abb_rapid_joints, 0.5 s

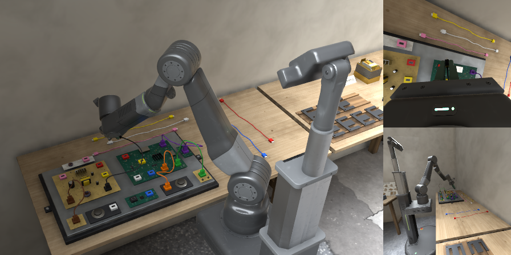R joints -42 39 93 -40 45 50, 556 245 145, 43 -23 -88, 27 -89 36, 9. Torso joints 444. Base. Camera -741 671 1206, 69 -39 -61, -48 -88 2
MoveAbsJ [-42.1,39.2,93.0,-40.2,44.7,50.1], vmax, fine, tool0;
g_MoveTo 9.0;
Set_torso [444.1];
Set_base [0.0,0.0,0.0];

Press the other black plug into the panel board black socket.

MoveAbsJ [-50.3,34.6,94.8,-32.5,56.9,30.8], vmax, fine, tool0;
g_MoveTo 0.0;
Set_base [-0.1,0.1,0.0];
